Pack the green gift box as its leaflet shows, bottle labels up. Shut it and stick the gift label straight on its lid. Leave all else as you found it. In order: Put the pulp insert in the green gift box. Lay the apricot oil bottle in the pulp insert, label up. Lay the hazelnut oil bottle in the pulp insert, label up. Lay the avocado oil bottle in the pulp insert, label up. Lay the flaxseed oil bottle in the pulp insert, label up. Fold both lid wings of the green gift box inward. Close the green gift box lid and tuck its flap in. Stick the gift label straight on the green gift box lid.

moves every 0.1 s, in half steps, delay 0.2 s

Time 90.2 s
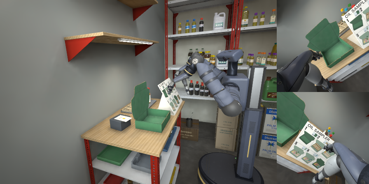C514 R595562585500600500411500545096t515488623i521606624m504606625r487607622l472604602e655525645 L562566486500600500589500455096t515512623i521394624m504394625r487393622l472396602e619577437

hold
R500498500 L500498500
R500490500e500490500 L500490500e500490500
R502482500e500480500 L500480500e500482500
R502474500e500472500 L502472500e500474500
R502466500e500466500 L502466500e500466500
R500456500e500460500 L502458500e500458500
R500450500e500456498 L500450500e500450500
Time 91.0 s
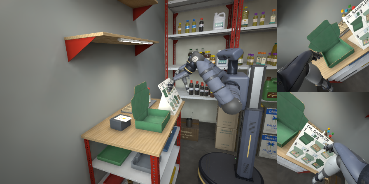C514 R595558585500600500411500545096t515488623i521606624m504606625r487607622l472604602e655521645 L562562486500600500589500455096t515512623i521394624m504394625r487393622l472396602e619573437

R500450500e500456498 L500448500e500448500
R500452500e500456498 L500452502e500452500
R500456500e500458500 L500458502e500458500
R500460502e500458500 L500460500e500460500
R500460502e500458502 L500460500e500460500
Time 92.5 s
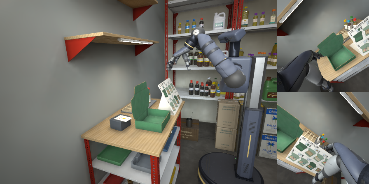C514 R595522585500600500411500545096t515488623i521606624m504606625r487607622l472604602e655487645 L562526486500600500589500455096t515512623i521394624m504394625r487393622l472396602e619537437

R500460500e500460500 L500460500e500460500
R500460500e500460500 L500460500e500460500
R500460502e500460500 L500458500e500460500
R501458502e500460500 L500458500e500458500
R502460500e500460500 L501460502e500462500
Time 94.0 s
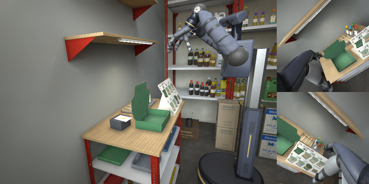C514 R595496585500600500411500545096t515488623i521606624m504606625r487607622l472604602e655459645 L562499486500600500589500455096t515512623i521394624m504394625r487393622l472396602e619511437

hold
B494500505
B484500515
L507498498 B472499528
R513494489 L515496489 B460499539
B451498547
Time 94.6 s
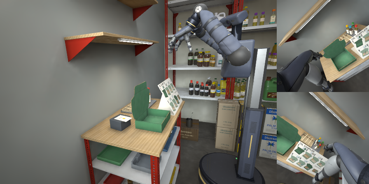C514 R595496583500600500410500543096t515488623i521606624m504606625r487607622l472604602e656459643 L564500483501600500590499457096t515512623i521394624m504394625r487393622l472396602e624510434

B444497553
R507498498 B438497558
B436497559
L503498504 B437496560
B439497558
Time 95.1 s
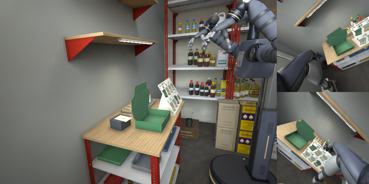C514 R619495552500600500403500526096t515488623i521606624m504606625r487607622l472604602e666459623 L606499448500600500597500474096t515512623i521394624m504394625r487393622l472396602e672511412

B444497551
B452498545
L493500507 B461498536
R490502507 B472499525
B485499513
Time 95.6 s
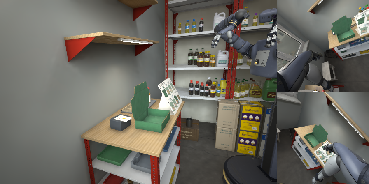C514 R651495523499600500400499505096t515488623i521606624m504606625r487607622l472604602e681459603 L661499419499600500600501495096t515512623i521394624m504394625r487393622l472396602e731511398

R488502505 L486502504 B498500506
L486502504 B510500511
B522500524
B533501539
L497502495 B543502552
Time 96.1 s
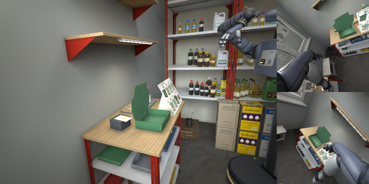C514 R658495518499600500400499499096t515488623i521606624m504606625r487607622l472604602e683459599 L673499415500600500600500501096t515512623i521394624m504394625r487393622l472396602e745511397

R497502492 B551503560
B558503565
L496502495 B563504569
B565504572
B564504571
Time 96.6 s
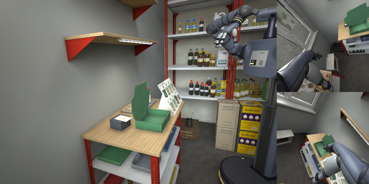C514 R639495495500600500402500480096t515488623i521606624m504606625r487607622l472604602e648459579 L674499397500600500598500520096t515512623i521394624m504394625r487393622l472396602e748511393

B561504568
B556503563
B549503554
B541502545
B530501533
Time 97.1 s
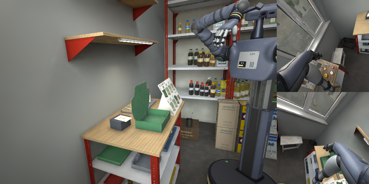C514 R619495458500600500411500455096t515488623i521606624m504606625r487607622l472604602e608459542 L679499372500600500590500545096t515512623i521394624m504394625r487393622l472396602e752511389

R503498508 L503496508 B518501519
L502496508 B508501507
L505496509 B508500494
B518500483
B531500473
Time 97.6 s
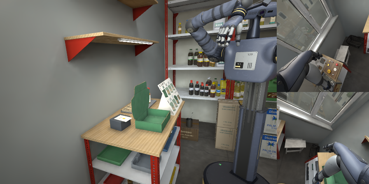C514 R614496441500600500416500446096t515488623i521606624m504606625r487607622l472604602e594459524 L683499362500600500584500554096t515512623i521394624m504394625r487393622l472396602e754511387

R479506492 L479506492 B542499464
B551498455
B558498450
L495496504 B562497448
B563497446
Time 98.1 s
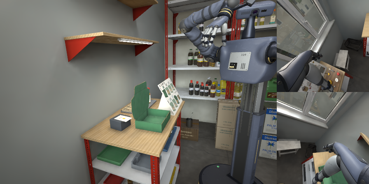C514 R592495442500600500411500455096t515488623i521606624m504606625r487607622l472604602e579459527 L651499356500600500589500545096t515512623i521394624m504394625r487393622l472396602e724511373

R504498507 B562497448
B559497451
B553498456
B545498463
B535499471
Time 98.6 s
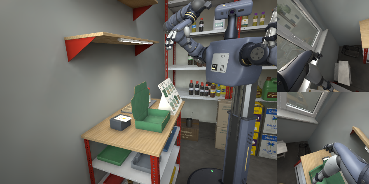C514 R549495449500600500403500474096t515488623i521606624m504606625r487607622l472604602e554459534 L590499353500600500597500526096t515512623i521394624m504394625r487393622l472396602e666510355

R512496503 L514496504 B523499481
L515496503 B511500492
L516496500
R512496498
L506500498
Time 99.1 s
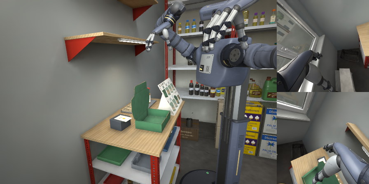C514 R528496456500600500401500483096t515488623i521606624m504606625r487607622l472604602e542459540 L560499357501600500599499517096t515512623i521394624m504394625r487393622l472396602e636510350

hold
hold
hold
hold
hold
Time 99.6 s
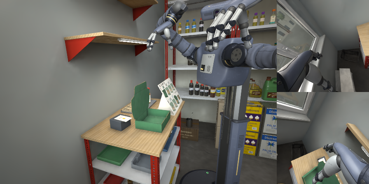C514 R529495455500600500401500483096t515488623i521606624m504606625r487607622l472604602e542459539 L561499356500600500599500517096t515512623i521394624m504394625r487393622l472396602e637511350

hold
hold
hold
Li501500500m501500500r500516501l500505502
Li502500500r500544493l502529507
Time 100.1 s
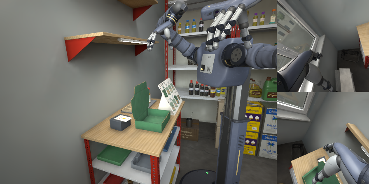C514 R529495455500600500401500483096t515488623i521606624m504606625r487607622l472604602e542459539 L562499356500600500599500517096t515512623i521394624m504394625r487393622l472396602e637511350

Lm502500500r502563465l506558492
Li502500500r503549448l507559464
Lr502521456l505535455
Lr501504480l501508465
Ll500500488
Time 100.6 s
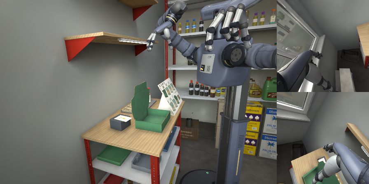C514 R529495455500600500401500483096t515488623i521606624m504606625r487607622l472604602e542459539 L562499356500600500599500517096t515512623i523394624m506394625r489457591l477453596e637511350

Lr500500498l501500498
Lr500499495l501500497
Ri501500500m501500500r500484501l500495502 Lr500500498l501500498
Ri502500500r500456492l502471507 Lr500500498l500500498
Rm502500500r502437465l506442492 Lr500500499l500500499
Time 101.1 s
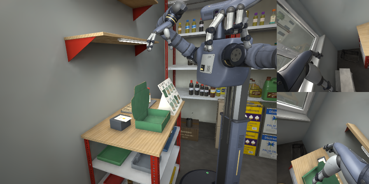C514 R529495455500600500401500483096t515488623i521606624m504606625r487607622l472604602e542459539 L562499356500600500599500517096t515512623i524395624m506394625r490460569l479462562e637511350

Ri502500500r503451448l507441464
Rr502477457l505465455
Rl501492465
Rl500500488
Rr500500498l501500498
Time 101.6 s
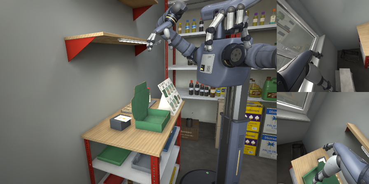C514 R529495455500600500401500483096t515488623i524605624m506606625r490540575l479538575e542459539 L562499356500600500599500517096t515512623i524395624m506394625r490460566l479461560e637511350

Rr500501496l501500498 E489502
E467506
Rr500500498l500500498 E436511
Rr500500499l500500499 E405516
E377520
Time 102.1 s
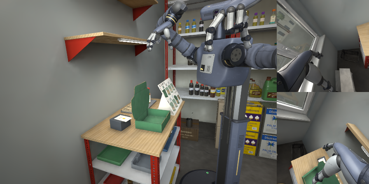C514 R529495455500600500401500483096t515488623i524605624m506606625r490540567l479539561e542459539 L562499356500600500599500517096t515512623i524395624m506394625r490460566l479461560e637511350

E357524
E346526
E344527
E351525
E367522
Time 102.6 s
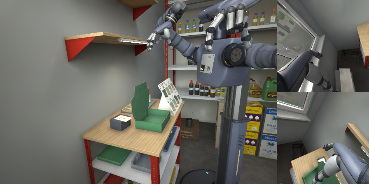C514 R529495455500600500401500483096t515488623i524605624m506606625r490540566l479539560e542459539 L562499356500600500599500517096t515512623i524395624m506394625r490460566l479461560e637511350

E392518
E424513
hold
hold
hold
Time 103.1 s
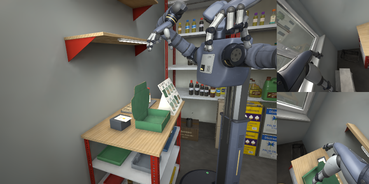C514 R529495455500600500401500483096t515488623i524605624m506606625r490540566l479539560e542459539 L562499356500600500599500517096t515512623i524395624m506394625r490460566l479461560e637511350

hold
hold
hold
hold
R497504507500498500500t500505501i500491501m500494500 L494514513502504503500
R492510517502496499500t500512501i500485501m500488500 L485532529505508508500
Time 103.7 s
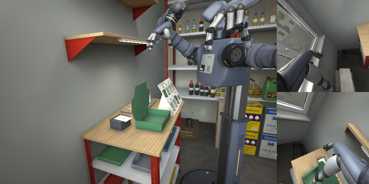C514 R529495455500600500401500483096t515488623i524605624m506606625r490540566l479539560e542459539 L562499356500600500599500517096t515512623i524395624m506394625r490460566l479461560e637511350

R483520533502492496500i500486500m500488500 L475558550510514512500
R476528547504488495500t500513500i500489500m500488500 L468580568514520515500
R470536557506484494500t500513500i500488500m500488500 L462590582516524513500
R467540567506482494500t500514500i500487500m500488500 L463592586516524514500
R466542570505482492500t500513500i500488500m500488500 L464590588517522511500
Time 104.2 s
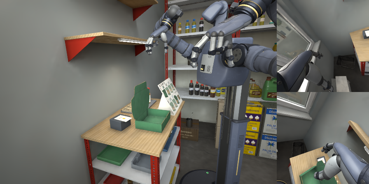C514 R525500463502600502403503476072t515502624i524588625m506591625r490540566l479539560e539463546 L555514368491599509599509505096t515512623i524395624m506394625r490460566l479461560e635525351

R469542570505482492500t500511500i500489500m500488500e494542575 L467590588515522509500
R471542569503482493500t500510500i500495500m500488500e501540575 L467588588513520508500
R471542569504482495500t500508500i500495500m500495500 L466586591512520507500
R469542570504482495500t500502500m500495500 L466584594510520505500
R468544568503482493500t500503500 L467582596509518503500
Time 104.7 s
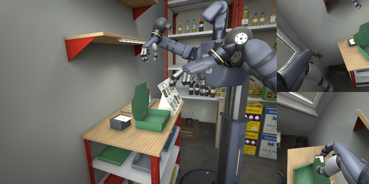C514 R516512482508599507409510460036t515521624i524571625m506572625r490540566l479539560e536474567 L545538393485596525597518486096t515512623i524395624m506394625r490460566l479461560e634547358

R471544569501484494500t500505499i500497499m500495499l500500499 L466580598507516503500
R472544571501484494500t500502500i499500500m500499500l500500499 L466578601504516502500
R472542571499484496500i500501500l501500500 L467576603501514502500
R474542570499484496500e530536557 L468574602498514501500e443558549
R475544568499484496500 L468572604494512499500
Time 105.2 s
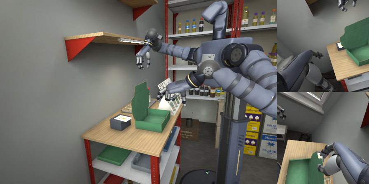C514 R508524501511599511418516446028t515526624i523568625m506568625r490540566l478539559e539488585 L535560421488594533593522471096t515512623i524395624m506394625r490460566l479461560e628557364

R476546570499484496500 L470570608492510498500
R476546570498484497500 L471568609492510498500
R478546572496486498500 L471568609489508498500
R479546571496486498500 L472568611486506497500
R481546570496486498500 L473566613484506498500
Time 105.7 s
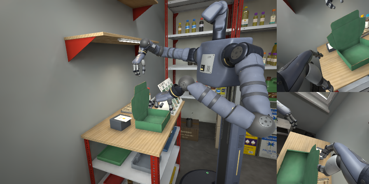C514 R501536520513598512427518433029t515525624i524570625m506569625r490540566l479539560e548498599 L527579450493596529590518459096t515512623i524395624m506394625r490460566l479461560e610572380

R481548570496486498500 L474564615482506498500
R483550569496486498500e535516528 L474564615479504497500
R483550569496486498500 L477564615479502497500
R485550569494488499500 L478562612479502497500
R489554567496488501500 L481564596480502499500
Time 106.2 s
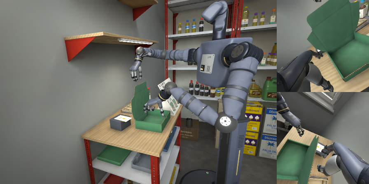C514 R495550539514598510437517424029t515525624i524570625m506569625r490540566l479539560e557506609 L520597481498599513588508452096t515512623i524395624m506394625r490460566l479461560e594581405

R489556567496488501500 L485568572484500498500
R489556564496490501500 L492576536492500498500
R493556562494490502500 L495576503
R493558559495490503500 L493554478
R496560560495492503500 L489526464
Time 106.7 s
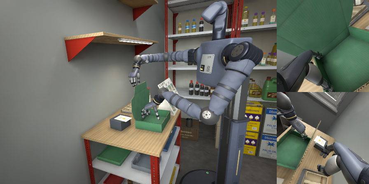C514 R492565558514599506446513417029t515525624i524570625m506569625r490540566l479539560e564511614 L516615501500600500587500450096t515512623i524395624m506394625r490460566l479461560e586582426

R496562560495492503500 L487508454
R497562562495492503500 L490502447
R499562560497494502500 L491500439
R499564558498494504500 L492502433
R500564555497494507500 L493500431
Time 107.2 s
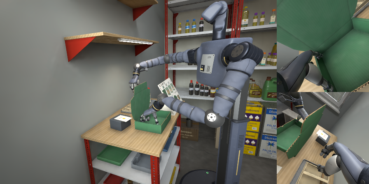C514 R490582574511599502453507412029t515525624i524570625m506569625r490540566l479539560e568516616 L513621490500600500587500450096t515512623i524395624m506394625r490460566l479461560e588583420

R500564555497496507500e495514496 L494496435
R501566557497496507500 L496472457
R499566558498496508500 L504448476
R501568557500496507500 L519436466
R502564554500496507500 L535436444
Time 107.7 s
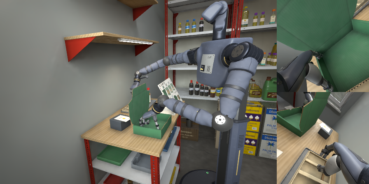C514 R490600590506600499457502410029t515525624i524570625m506569625r490540566l479539560e567521615 L512617474500600501587500450096t515512623i524395624m506394625r490460566l479461560e591581408

R501560542502498506500 L549442421
R501552528502498506500 L551452410
R502540513 L542466425
R501526504 L529478453499500498500
L515490479
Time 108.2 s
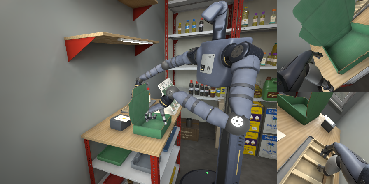C514 R490616601500600499459499409029t515525624i524570625m506569625r490540566l479539560e563530610 L523601456499600500587501451096t515512623i524395624m506394625r490460566l479461560e598577393

R498504501
hold
L499500498
hold
hold
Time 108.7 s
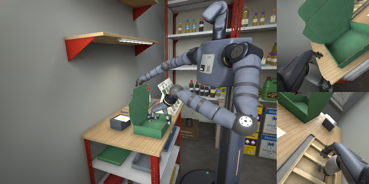C514 R489619602500600500459500409029t515525624i524570625m506569625r490540566l479539560e562533609 L525599452500600500587500451096t515512623i524395624m506394625r490460566l479461560e601575387

hold
L499500498
hold
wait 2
R501512497
R499526496502500499500
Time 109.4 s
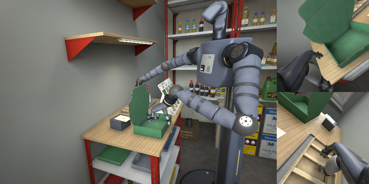C514 R489619602500600500459500409029t515525624i524570625m506569625r490540566l479539560e562533609 L525599452500600500587500451096t515512623i524395624m506394625r490460566l479461560e601575387

R499536496
R501538497
R501534497
R500528500
R501516502
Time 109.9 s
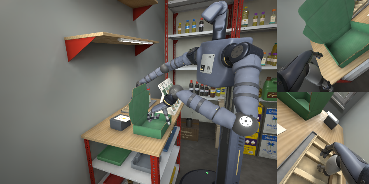C514 R489627601501600500459500409029t515525624i524570625m506569625r490540566l479539560e560537605 L525599452500600500587500451096t515512623i524395624m506394625r490460566l479461560e601575387

hold
hold
hold
Rt500505500i500495500m500495500
hold
Ri500495500m500495500
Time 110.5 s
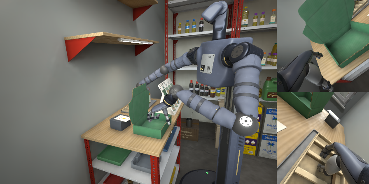C514 R490630601500600500459500409029t515525624i524570625m506569625r490540566l479539560e559540603 L525599452500600500587500451096t515512623i524395624m506394625r490460566l479461560e601575387

Rt500504500i500495500m500495500
Rt500504500i500495500m500495500
Ri500495500m500495500
Rt500504500i500495500m500495500
Rt500504500i500495500m500499500
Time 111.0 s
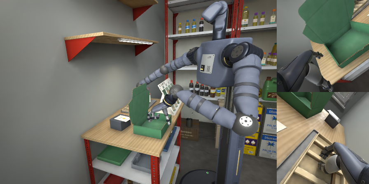C514 R489630601500600500459501409014t515532624i524561625m506561626r490540566l479539560e559540603 L525599452500600500587500451096t515512623i524395624m506394625r490460566l479461560e601575387

Rt500501500i500498500m500499499
Rt500506498i499497499m500496498r500500499l500500499
Rt501512496i498495498m500493497r500500497l500500498
Rt501517494i498493497m500492496l500500497
R499492498r500500497
R499476498i499492497m499492497r500500497l501501497
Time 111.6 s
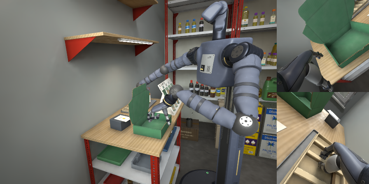C514 R489630601500600500459501409010t515533624i524558626m506558625r490540565l479539559e559540603 L525599452500600500587500451096t515512623i524395624m506394625r490460566l479461560e601575387

R498458494r500500497
R497446485498502497500r500500497l501501498
R491430468495502489500m500491496r500501497l500500498
R482412447491504482500
R478400433489506479500m500492496r500501497l500500498
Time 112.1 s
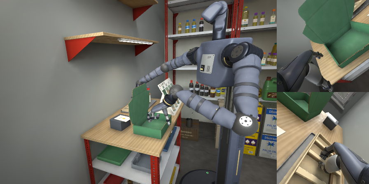C514 R489622599501600500458501409009t515534624i524558625m506558626r490540561l479540555e561535607 L525599452500600500587500451096t515512623i524395624m506394625r490460566l479461560e601575387

R482396428490506478500
R485396426489508479500
R490396426490508480500r500501499l500501499
R494396425491508482500
R498398423492508484500e490464499
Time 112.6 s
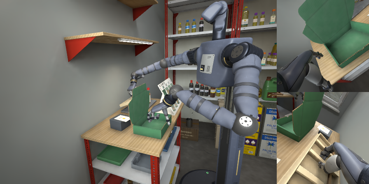C514 R485595581520598490454501411009t515534624i524558625m506558626r490541557l479540552e559525609 L525599452500600500587500451096t515512623i524395624m506394625r490460566l479461560e601575387

R503400420493508485500r499501499l500501499
R508402414495508489500
R513408410499508491500
R519412409502506496500
R528420403506504501500e497470499
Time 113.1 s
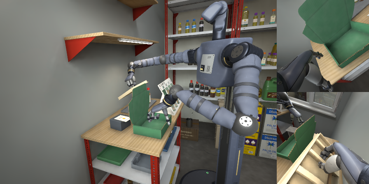C514 R486568559532593483447502415009t515534624i524558625m506558626r490542556l478542551e557517609 L525599452500600500587500451096t515512623i524395624m506394625r490460566l479461560e601575387

R536428398508504505500e491468497
R545438392514502510500e485468488
R551450388518500517500e479470483
R558464384521498522500e472468475
R565478384524496525500e462464463
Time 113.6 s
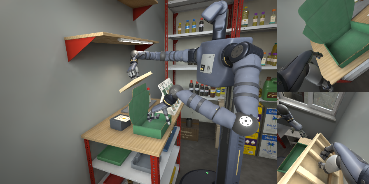C514 R495547533529595489444507417009t515534624i524558625m506558626r490542556l478542551e555509607 L525599452500600500587500451096t515512623i524395624m506394625r490460566l479461560e601575387

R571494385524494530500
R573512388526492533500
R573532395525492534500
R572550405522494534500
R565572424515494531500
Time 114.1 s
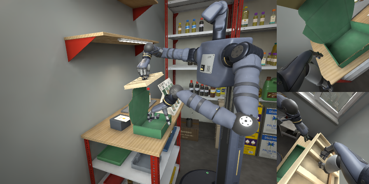C514 R512543503503599512446511417009t515534624i524558625m506558626r490542556l478542551e543499595 L525599452500600500587500451096t515512623i524395624m506394625r490460566l479461560e601575387

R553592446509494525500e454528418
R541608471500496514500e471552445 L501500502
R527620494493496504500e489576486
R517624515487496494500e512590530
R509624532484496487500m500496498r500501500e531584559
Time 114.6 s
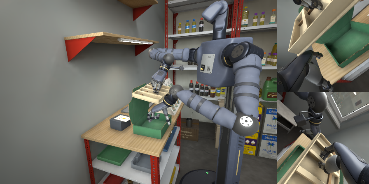C514 R527565485478595523447508415009t516534624i524558625m506557625r490542556l478542551e530504572 L525599452500600500587500451096t515512623i524395624m506394625r490460566l479461560e601574387

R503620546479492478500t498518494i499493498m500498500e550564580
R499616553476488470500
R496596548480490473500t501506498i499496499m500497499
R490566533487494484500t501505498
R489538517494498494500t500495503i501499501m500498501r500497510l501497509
